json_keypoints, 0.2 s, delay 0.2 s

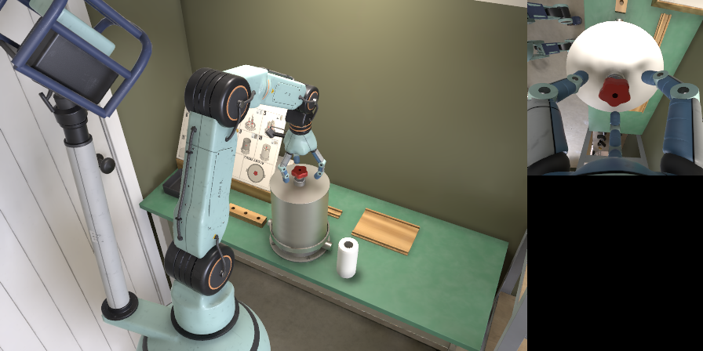R 414 -106 299, 0 0 -100, 84 -55 0, 85, tips 0 -51 147, 44 25 147, -44 25 146. Base. Camera -605 -400 1203, 70 28 -65, 33 -94 -5
{"arm": {"points": [414.2, -106.1, 419.1, 370.3, -76.8, 299.2, 458.5, -134.6, 299.1], "thumb": [0.0, -50.9, 146.9], "index": [44.0, 25.0, 146.6], "middle": [-43.9, 25.4, 146.3]}, "base": [0.0, 0.0, 0.000]}

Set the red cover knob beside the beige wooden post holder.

{"arm": {"points": [414.4, -106.2, 419.1, 378.8, -82.4, 299.2, 450.0, -129.0, 299.0], "thumb": [0.0, -38.9, 146.9], "index": [32.9, 19.1, 146.6], "middle": [-32.9, 19.4, 146.3]}}
